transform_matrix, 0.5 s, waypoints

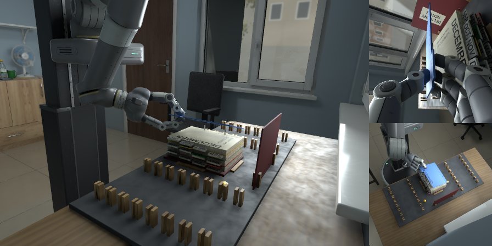R 398 54 155, 75 60 -26, -5 -35 -94, 0, tips 0 -10 175, 30 10 178, 0 9 179, -30 9 177. Base. Camera 827 -574 342, -52 81 -27, 84 55 4
matrix: 0.655 -0.048 0.755 0.398 -0.718 -0.351 0.601 0.054 0.236 -0.935 -0.264 0.155; gripper: 0.000; thumb: 0.000 -0.010 0.175; index: 0.030 0.010 0.178; middle: 0.000 0.009 0.179; ring: -0.030 0.009 0.177
base: 0.000 0.000 0.000

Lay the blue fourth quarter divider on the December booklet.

matrix: 0.656 -0.048 0.753 0.396 -0.718 -0.348 0.603 0.056 0.233 -0.936 -0.263 0.152; gripper: 0.001; thumb: 0.000 0.015 0.160; index: 0.030 -0.003 0.172; middle: 0.000 -0.009 0.171; ring: -0.030 -0.004 0.172
